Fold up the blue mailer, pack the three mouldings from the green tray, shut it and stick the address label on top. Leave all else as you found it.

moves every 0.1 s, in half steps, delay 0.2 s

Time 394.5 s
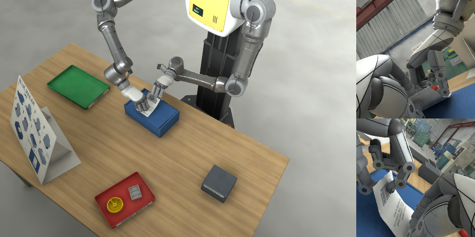C554 R465791469522596483575473440000t519548622i520559623m507547579r489544570e416710566 L477785481462570439523571567000t519455621i521444622m507452567r489453560e584771499

R503510500t504520489i504480487m500500497r500500497 Lt502484493
R503514500t503514492i503486491m500500497r500500497 Lt502484493
R501516502t502508496i502491495m500500497r500500497 Lt502484492
R501512502t501502498i501497498m500500497r500501497 Lt502484492
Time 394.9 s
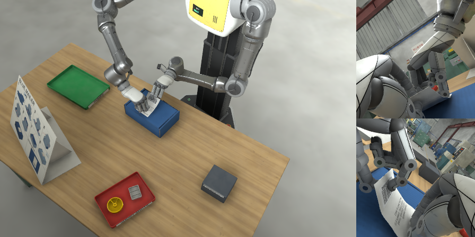C554 R465793468522596483575473440000t519549621i520559623m507547575r489544566e417711565 L477786481462570439523571567000t519455622i521444622m507452567r489453560e584771499

R502508503t500497500i500502500m500500497r500501497 Lt502484492
Rm500500497r500501497
Rm500501498r500501499
Rt500499500i501496498m500501501r500500501
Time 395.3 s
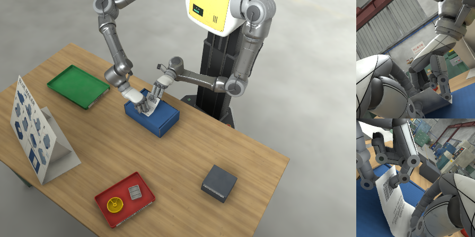C554 R465794468521596483575473440000t520549620i520562623m507547571r489545563e417712565 L477786481463570439523571566000t519455622i521444622m507452567r489453560e584771499

Rt502510495i503486492r500500502 Lt501491496i501509495
Rt504519489i505478485m500500501r500500501 Lt500499500i500501500
Rt504520488i503478484m500500498r500501499 Lt500501500i500499500
Rt503515491i500484489m500500497r500501497
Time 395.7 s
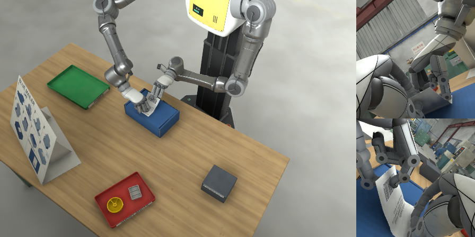C554 R465794468521596483576473440000t520549619i524559621m507548572r489545564e417712565 L477786481462570439523571567000t519456622i520444622m507452567r489453560e584771499

Rt502510494i503489494m500500497 Lt500501500i500499500
Rt501504498i502495498m500500497r500501497 Lt500501500i500499500
Rt500498500i500501500m500501497r500501497 Lt499505500i500495500
Rt499493502i495506502m500501497 Lt499510500i499491501m500501505r500502505
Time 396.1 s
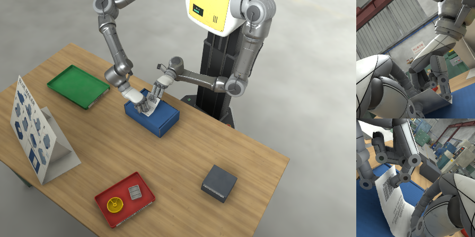C554 R465794468521596483576473440000t520549619i526558620m507548568r489546561e417712565 L477786481462570439523571567000t518457622i520443622m507452567r489453560e584771499

Rm500500501r500500501 Lt498514500i498489501m500501506r500503507
Rt500502499i500495497m500499504r500499504 Lt498513499i498492501m500499508r500503507
Rt503513493i503482489 Lt499510499m500500507r500501506
Rt504519488i504477484m500500502r500499502 Li499498500m500500506r500501504
